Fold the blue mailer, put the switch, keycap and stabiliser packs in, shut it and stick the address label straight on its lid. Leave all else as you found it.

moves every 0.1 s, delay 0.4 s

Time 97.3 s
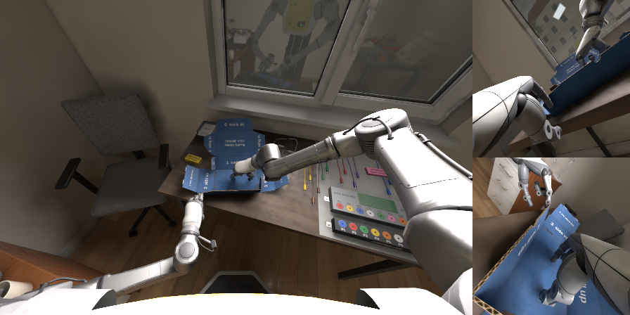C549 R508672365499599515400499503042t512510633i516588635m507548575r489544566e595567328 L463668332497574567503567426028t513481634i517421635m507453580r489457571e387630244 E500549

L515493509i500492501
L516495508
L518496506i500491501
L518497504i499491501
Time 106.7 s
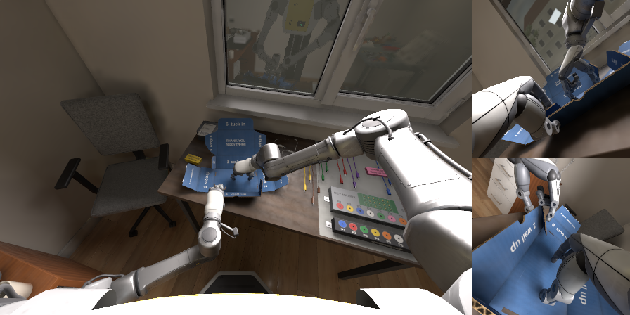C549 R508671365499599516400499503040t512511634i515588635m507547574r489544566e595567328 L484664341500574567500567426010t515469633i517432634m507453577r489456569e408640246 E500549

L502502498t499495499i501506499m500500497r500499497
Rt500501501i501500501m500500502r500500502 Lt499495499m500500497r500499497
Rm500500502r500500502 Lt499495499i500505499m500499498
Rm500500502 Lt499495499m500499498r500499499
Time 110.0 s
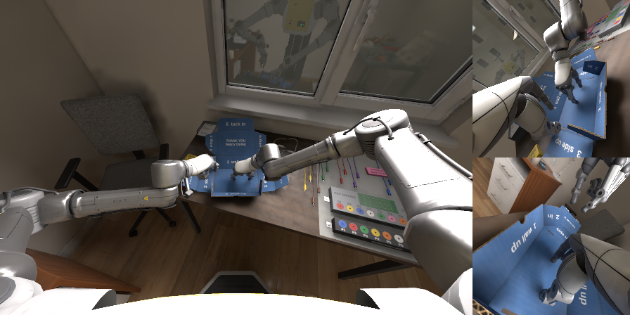C549 R508671364500599516400499503041t512510634i515588635m507547573r489545565e595567327 L474643354508595529426525438017t515472634i516426635m507453580r489457571e371593286 E500549

L501507523491516507500e537436547
Rt500502501i501500501m500500502r500500502 L502509522491516507500e551430549
Rm500500502e497504500 L500508523493514507500e555442542
Rr500500502 L501506521494512507500e543474527
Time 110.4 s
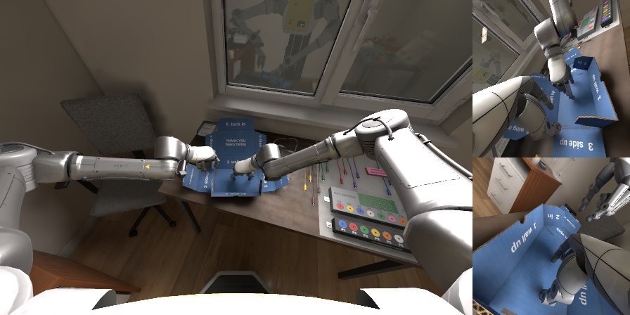C549 R508671364500599516400499503041t512510633i515588635m507547573r489545565e595567327 L472644362503599515411509455017t515472634i516426635m507453580r489457571e374570302 E500549

Rt500503500i501498500r500500501 L502508517494511506500e530505518
Rt500505500i502495500m500500499r500500499 L503513515494509504500e520521511
Rt500506500m500500497r500500497 L502518515496507503500
Rt500506500 L502522514
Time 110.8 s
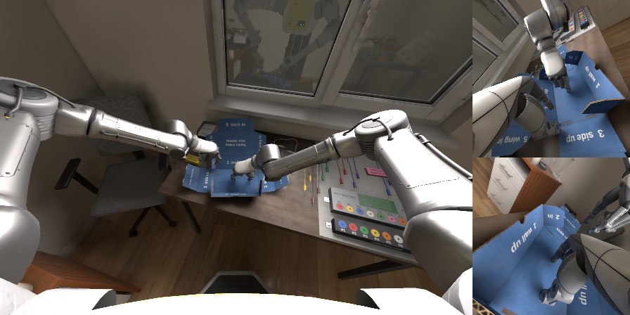C549 R508672364499599516400499503041t512510634i515588635m507547576r489544567e595568327 L472648370497600506404498473017t515472634i516426635m507453580r489457571e392546320 E500549

Rt500505500i501497500m500500497r500501497 L501519513
Rt500504500i501498500r500501499 L500512507
Rt500503500m500501500
Rm500500501r500499501 L500500500
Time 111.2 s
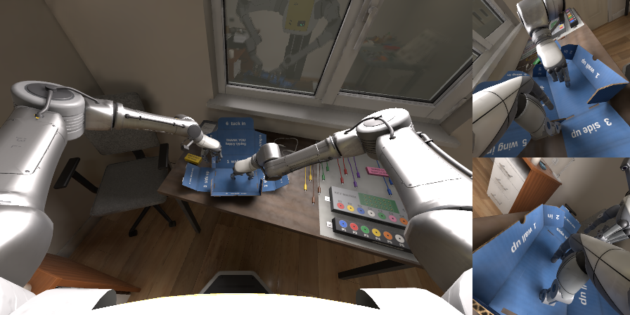C549 R508670364499599516400499503041t512510634i515588635m507547574r489544566e595567327 L472653378491600499401491488017t515472634i516426635m507453580r489457571e401550325 E500549

Rt500502500i501499500m500500502r500499502
Rm500500502r500499502 Lt501497500i500503500
Rm500500502r500500502 L500500501t501495500i500505500
Rt500501501i501500501m500500502r500500502 L500500502t501495500i500505500
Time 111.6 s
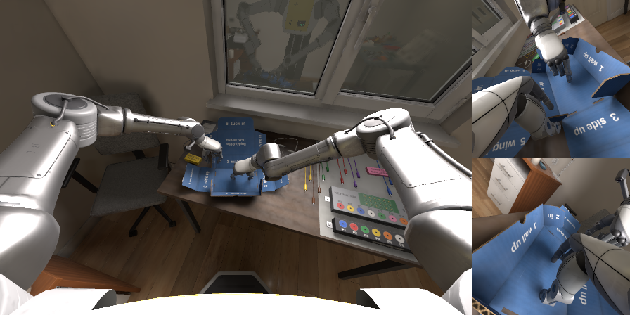C549 R508671364499599516400499503041t512510633i515588635m507547573r489545564e595567327 L472657381490600499401490488017t515472634i516426635m507453580r489457571e404556326 E500549

Rm500500502 Lt501496500i500505500
Rm500500502 Lt501496500i501505500
Rt500502500i501499500r500500501 Lt501496500i501505500
Rt500504500i501497500m500500499r500500499 Lt501496500i501506500
Rt500505500i501496500m500500497r500500498 Lt501496500i500505500
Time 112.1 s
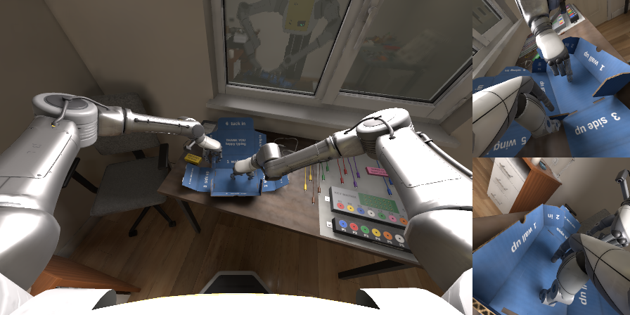C549 R508671364499599516400499503041t512510633i515588635m507547576r489544568e595567327 L472657382490600499401490488009t516467634i516431636m507453580r489457571e404556326 E500549

Rt500504500i501497500 Lt501496500i500505500
Ri501498500m500500498r500500498 Lt501496500i501506500
Rt500503500r500500499 Lt501496500i501506500
Rt500502501i501499501m500500501r500500501 Lt501496500
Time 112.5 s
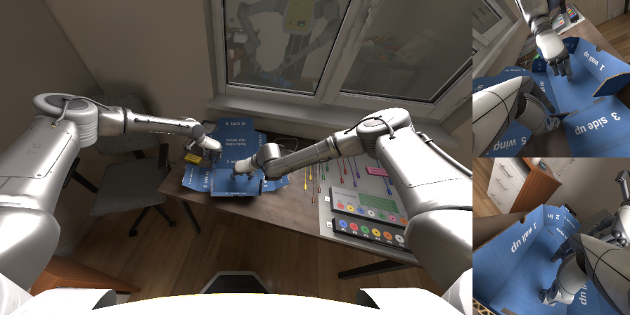C549 R508671364499599516400499503041t512510633i515588635m507547577r489544568e595567327 L472657382490600499401490488003t516463634i517436636m507453580r489457571e404556326 E500549

Lt500492497i501509496
Ri501500501m500500502r500500502 Lt502481492i503518492m500500497r500500497
Ri501499500 Lt503470486i505527486
Rt500505500i501497500 Lt504468485m500500496r500500497
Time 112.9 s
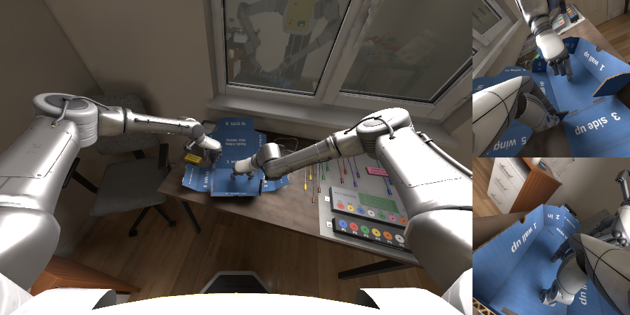C549 R508671364499599516400499503041t512510633i515588635m507547574r489544566e595567327 L472657382490600499401490488000t517460635i518442636m507453580r489457571e404556326 E500549

Rt500506500i502496500m500500498r500500498 L500500499502500501500t504465485i505527486m500500497r500500497
Rt500505500m500500497r500501497 L500502494508501502500t504467485m500500497r500500497
Rt500505500 L500503491513501502500t504468486i505529485m500500497r500500497
Rt500504500i501497500 L501505489514501502500t504469486i506531484m500500497r500499497e500482501
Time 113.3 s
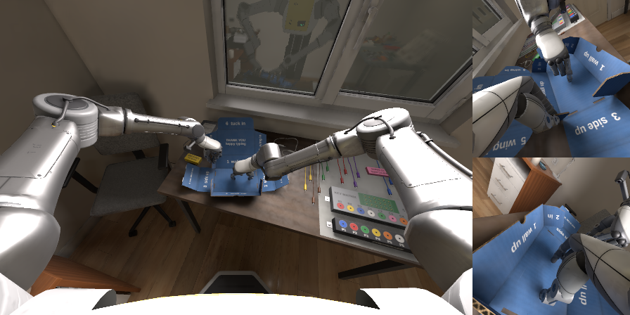C549 R508670364499599516400499503041t512511634i515588635m507547576r489544568e595567327 L472657382490600499401490488000t517460634i518446635m507453577r489457568e404557326 E500549

Rt500503500 L502506487513502501500t504469486m500500497r500499497
Rt500503500i501498500m500500501r500499501 L504507484513503501500t504469486i506530485m500500497r500499497e474530485
Rt500502500 L503509484515503501500t504468486i506529485m500500497r500499498
Ri501499500m500500502r500499502 L502509486518502501500t504468486m500499497
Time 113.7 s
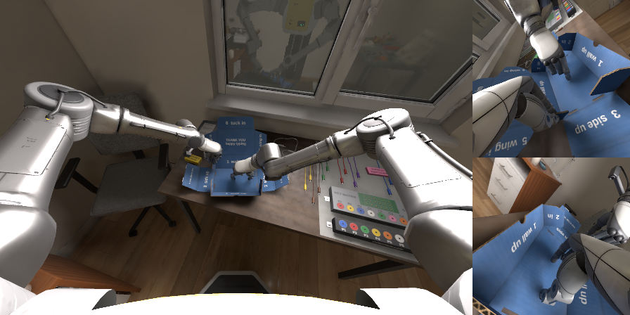C549 R508671364499599516400499503040t512511634i515588635m507547573r489545565e595567327 L472658380488599512401490487000t517458634i518445636m507453573r489457565e404551327 E500549

L501510488519501502500t504468485r500498499
Rt500502501m500500502r500500502 L501511489519501502500t504468485
Rt500501501i501500501 L500512489518502502500t504468485
Rm500500502 L499512490516502502500t504468485
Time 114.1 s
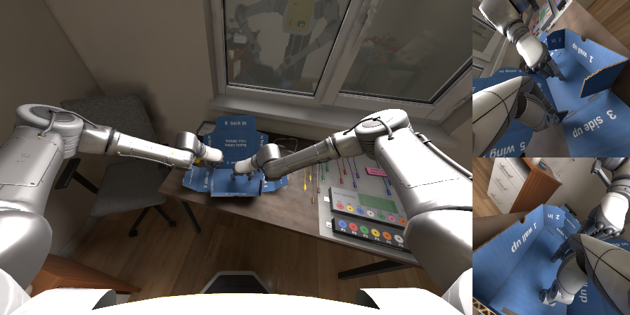C549 R508672364499599516400499503041t512510633i515588635m507547574r489544566e595567327 L474660375487594532401490489000t517458635i518446635m507452569r489455561e394560321 E500549

Rt500502500i501498500r500500501 L499512492511501501500t504468485
Rt500505500i502497500m500500499r500500499 L500511494506500501500t504468485
Ri502496500m500500497r500500498 L500509496t504468485
Rt500505500r500501497 L500508498500500500500t504468485
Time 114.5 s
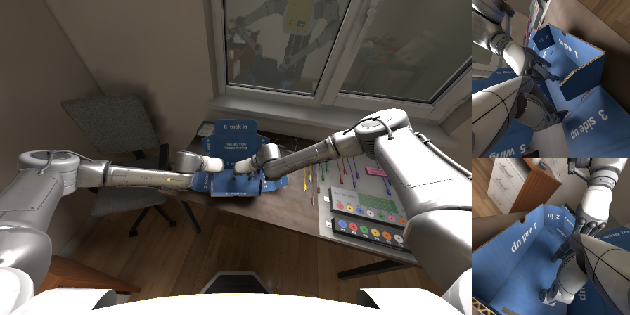C549 R508672364500599516400499503041t512511634i515588635m507547576r489544568e595567327 L474663372485582555401490489000t517458635i518445635m507452568r489453560e385582308 E500549

Rt500504500i501497500m500500498 Lt504468485
Rt500503500i501498500 Lt504468485
Rr500500501 Lt504468485
Rm500500501 Lt504468485
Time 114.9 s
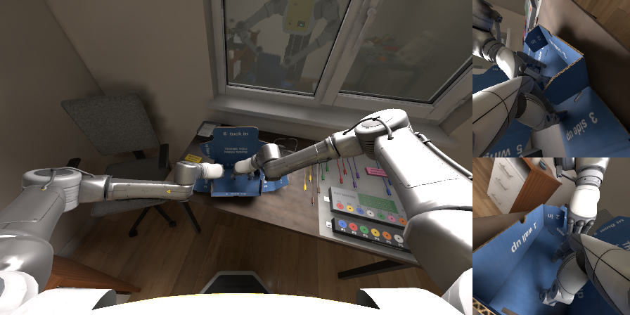C549 R508672365500599516400499503041t512511634i515588635m507547575r489544567e595567328 L474665369485577562401490488000t517458635i518445635m507452568r489453560e384592302 E500549

R503500496500501500500t500508500i502491500m500500502r500499502 Lt504468485
R504481493502501500500t501518499i503481498m500500501r500499500 Lt504468485
R504460492505502501500t502528496i504470495m500500497r500500498 Lt504468485
R503448490506502501500t502527494i503474493r500500497 Lt505468485
R505453488506502500500t498490502i498509503m500500506r500499505 Lt505468485
R511464485507501498500t497484504i497515505 Lt505468485
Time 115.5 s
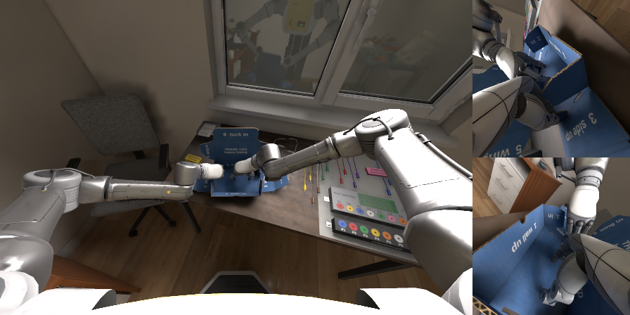C549 R508672364500599516400499503040t512511633i515588635m507547574r489545566e596568327 L474666369485577562401491488000t517458635i518445635m507452568r489453560e384592301 E500549

R518477480508501496500t498487503 Lt505468485
R525488475509502495500t500501500 Lt505468485
R529495472510502495500 Lt505468485
R530497472511502494500 Lt505468485i506528486
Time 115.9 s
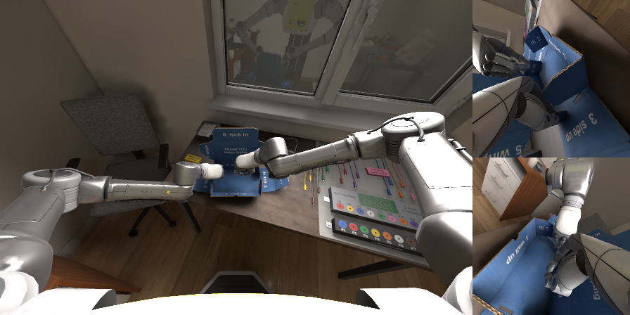C549 R510653360500597523400499506000t517537631i519560631m507547574r489544566e608565321 L474666369485577562401491488000t517458635i518445635m507452568r489453560e383592301 E500549

R527500476510501494500 Lt505468485
R521506484509501495500 Lt505468485
R514514494508501496500 Lt505468485
R506520504506500498500 Lt505468485
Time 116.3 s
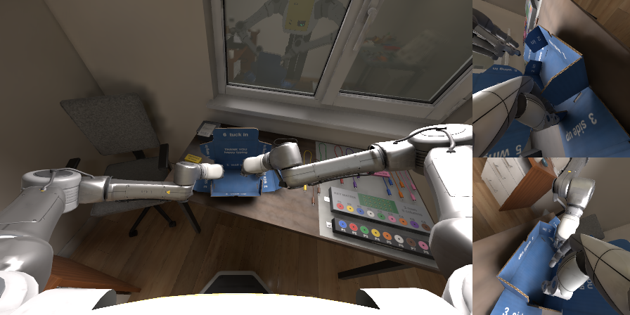C549 R520647351507593536400504509019t514525634i516575635m507547580r489543571e620567312 L474666369485577562401491488000t517458635i518445635m507452568r489453560e384592301 E500549

R501524510505499499500 Lt505468485
R499525512506499499500 Lt505468485
R500521509505500499500 Lt505468485
R500511504 Lt505468485
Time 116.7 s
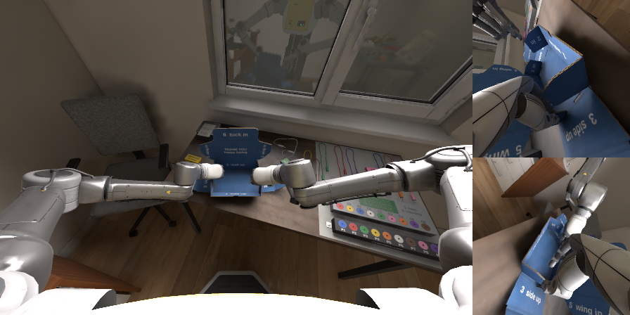C549 R529649345514586548401509512018t515526634i516575635m507547580r489543571e628574303 L474666369485577562401491488000t517458635i518445635m507452568r489453560e384592301 E500549

Lt505468485
Lt505468485
Lt505468485
Lt505468485
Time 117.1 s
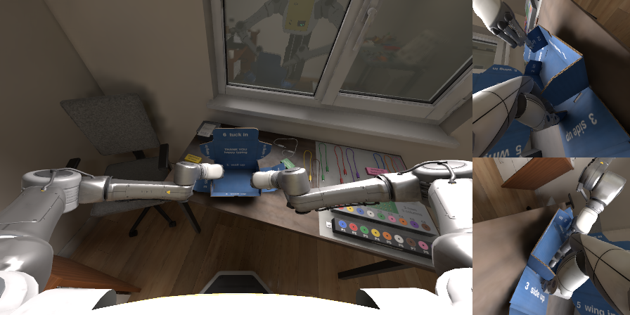C549 R530658350515582555401510512018t515526634i516575635m507547580r489543571e626583300 L474666369485577562401491488000t517458635i518445635m507452568r489453560e384592301 E500549

Lt505467485
R500500501 Lt505467485
Lt505467485
Lt505467485
Lt505467485
Lt505467485
Rt500501500i500499500 Lt505467485
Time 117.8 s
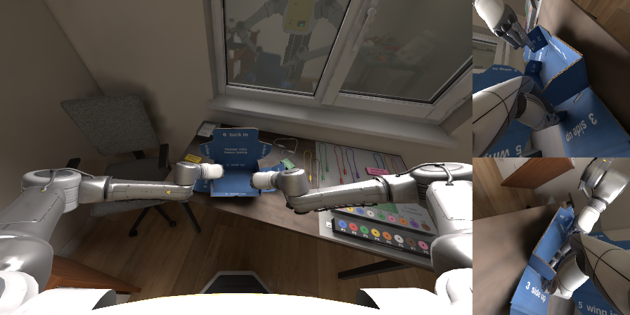C549 R530659351515582555401510512018t515526634i516575635m507547580r489543571e626584300 L474666369485577562401491488000t517458635i518445635m507452568r489453560e384592301 E500549

Rt501504500i500495500 Lt505467485
Lt505467484
Rt501504500i500495500 Lt505467484
Rt500503500i500495500 Lt505467484
Rt500503500i500495500 Lt505467484
Rt500503500i500495500 Lt505467484
Rt501503500i501495500 Lt505467484
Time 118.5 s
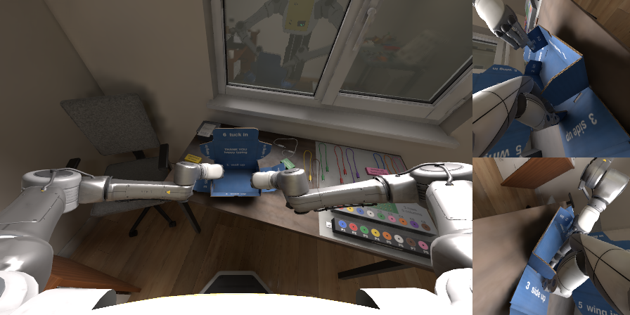C549 R530659351515582555401510512013t515530634i516570635m507547580r489543571e626584300 L474666369485577562401491488000t517458635i518445635m507452568r489453560e384592301 E500549

Rt501503500i501495500 Lt505467484
Rt501503500i501495500 Lt505467484
Rt500503501i500495500 Lt505467484
Rt500503501i500495500 Lt505467484
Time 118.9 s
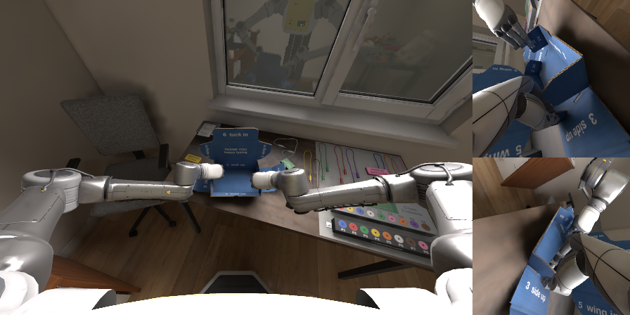C549 R530659351515582555401510512007t516533634i517565636m507547580r489543571e626584300 L474666369485577562401491488000t517458635i518445635m507452568r489453560e384592301 E500549

Rt501504500i501496499 Lt505467484
Rt501506500 Lt505467484
Rt501504500i500499500 Lt505467484
Rt501510497i501489497m500500499r500500499 Lt505467484
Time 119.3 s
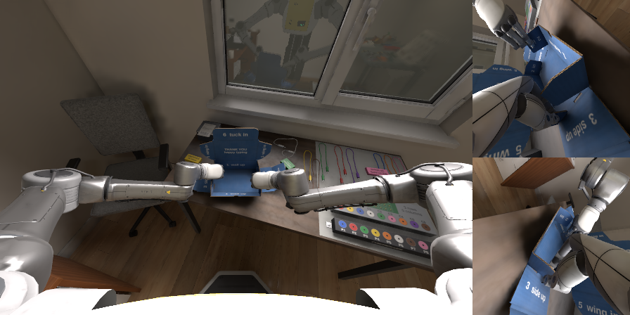C549 R530659351515582555401510512000t516537634i517559636m507547580r489543571e626584300 L474666369485577562401491488000t517458635i518445635m507452568r489453560e384592301 E500549

Rt502520492i504477490m500500496r500500497 Lt505467484
Rt503528487i506469484 Lt505467484
R500499500t503528487m500500497r500500497 Lt505467484
Rt503529487i506471485m500500497r500500497 Lt505467484
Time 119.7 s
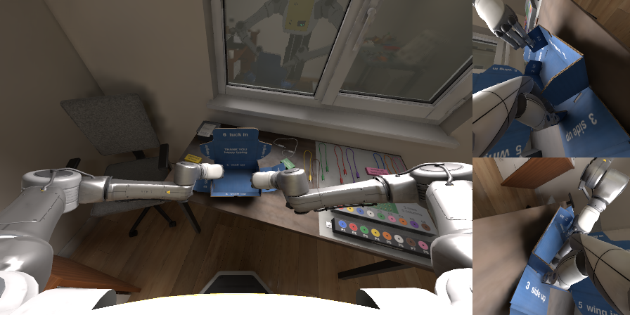C549 R530659351515582555401510512000t517540635i518557636m507547580r489543571e626584300 L474666369485577562401491488000t517458635i518445635m507452568r489453560e384592301 E500549

R500501503495500501500t503529487m500500497r500500497 Lt505467484i506528486
R499503507489501501500t503529487m500500497r500501497 Lt505467484
R498504510485501501500t503529487m500500497r500501497 Lt505467484
R498505510485501502500t503529487m500500497r500501497e487472524 Lt505467484
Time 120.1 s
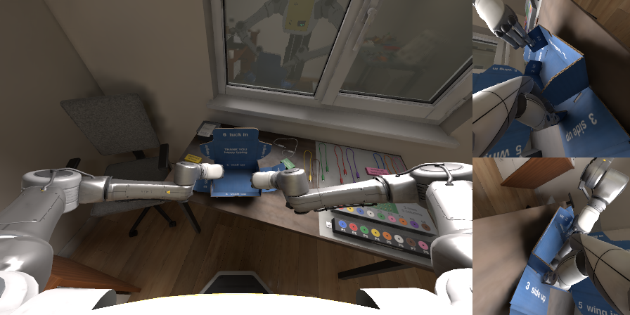C549 R530659351515582555401510512000t517541634i518554635m507547576r489543567e626584300 L474666369485577562401491488000t517458635i518445635m507452568r489453560e384592301 E500549

R499506509485502502500t503529487m500500497r500501497e485471524 Lt505467484
R499506508484502502500t503530487m500500497e482472524 Lt505467484
R499507508484502501500t503530486m500501498r500501499 Lt505467484
R499508508485501501500t503530486m500501498r500502499 Lt505467484
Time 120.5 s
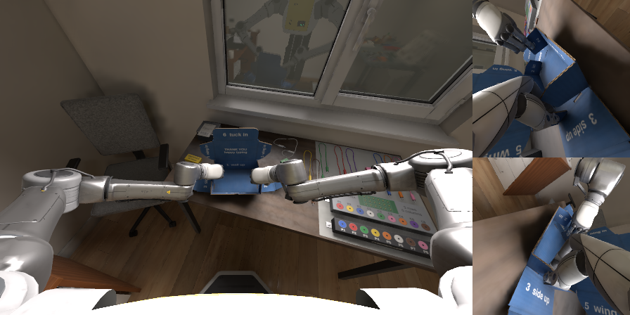C549 R529660354514590542401510511000t517541634i518554635m507547572r489544563e623578306 L474666369485577562401491488000t517458635i518445636m507452568r489453560e384592301 E500549

R500509506487501501500t503530486 Lt505467484
R500509505489501501500t503530486 Lt505467484
R501510505493501501500t503529487 Lt505467484
R501509505t503529487 Lt505467484
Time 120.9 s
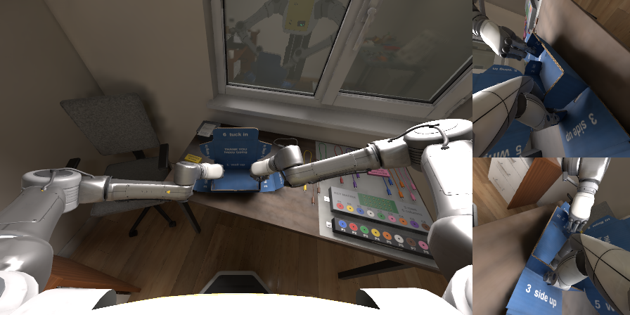C549 R529662357512597521401510512000t517541634i518554635m507548568r489545561e617565315 L474665369485577562401491488000t517458635i518445636m507452568r489453560e384592301 E500549

Rt503529487 Lt505467484
R500504499t503530486 Lt505467484
R500503499t503530486 Lt505467484
Rt503530486 Lt505467484
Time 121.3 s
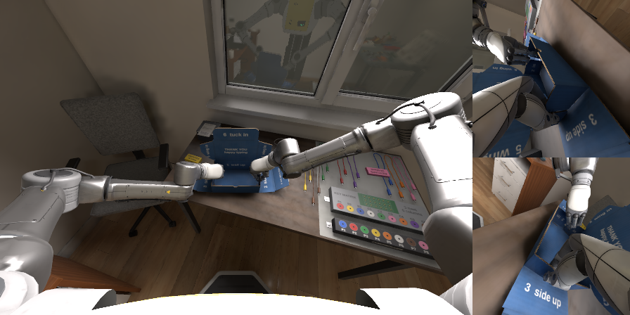C549 R529664359510599509401509511000t517541634i518554635m507548568r489547560e608555323 L474665369485577562401491488000t517458635i518445636m507452568r489453560e384592301 E500549

Rt503529487 L499504500500500500500t505467484
Rt503529487 L499504499505500497500t505467484
Rt503530486 L499504498510500493500t505467484
Rt503530486 L498504498513500491500t505467484
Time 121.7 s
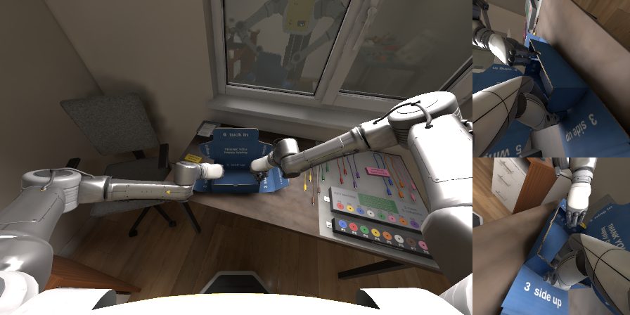C549 R529665360510599508401509512000t517541634i518554635m507548568r489547560e606555323 L474665369485577562401491488000t517458635i518445636m507452568r489453560e384592301 E500549

Rt503530486 L497505498514500491500t505467484
Rt503530486 L497504498510500494500t505467484
Rt503530486 L498504499t505467484
Rt503529486 Lt505467484
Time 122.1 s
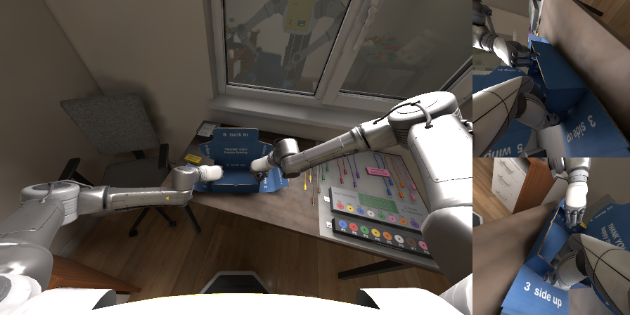C549 R529665360510599508401509512000t517541634i518554635m507548568r489547560e606555323 L474665369491572569401498488000t517457634i518445636m507452568r489453560e382598295 E500549

Rt503529486 Lt505467484
Rt503530487 L499503500500499499500t505467484
Rt503530487 L500503500505500496500t505467484
Rt503530487 L499503499510500493500t505467484
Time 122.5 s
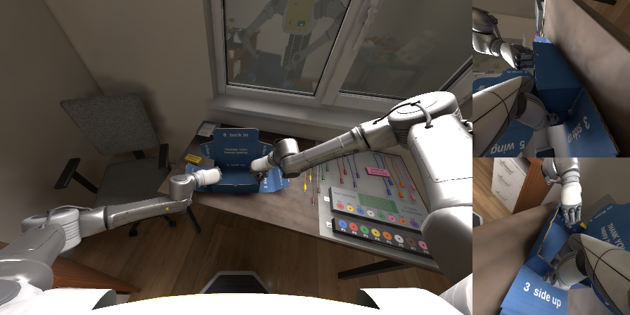C549 R529665360510599508401509512000t517541634i518554635m507548568r489547560e606555324 L474666369496564577401507489000t517457634i518445636m507452568r489453560e382611282 E500549

Rt503530486 L497504498509499494500t505467484
Rt503530486 Lt505468484
Rt503530486 Lt505468484
Rt503530486 Lt505468484
